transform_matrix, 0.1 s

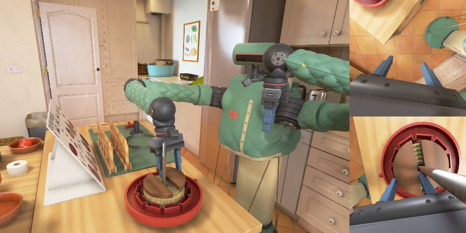R 755 162 96, 1 26 -97, 100 -5 0, 57. L 493 342 261, 0 0 -100, -94 -34 0, 76. Base. Camera 1150 674 476, -60 -75 -28, -79 62 2
right matrix: 0.045 0.999 0.009 0.755 0.966 -0.046 0.255 0.162 0.255 -0.003 -0.967 0.096; gripper: 0.057
left matrix: 0.340 -0.940 -0.001 0.493 -0.940 -0.340 0.002 0.342 -0.002 0.001 -1.000 0.261; gripper: 0.076
base: 0.000 0.000 0.000

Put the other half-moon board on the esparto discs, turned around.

right matrix: 0.046 0.999 0.009 0.755 0.966 -0.047 0.256 0.161 0.256 -0.003 -0.967 0.096; gripper: 0.054
left matrix: 0.340 -0.940 -0.001 0.493 -0.940 -0.340 0.002 0.341 -0.002 0.000 -1.000 0.261
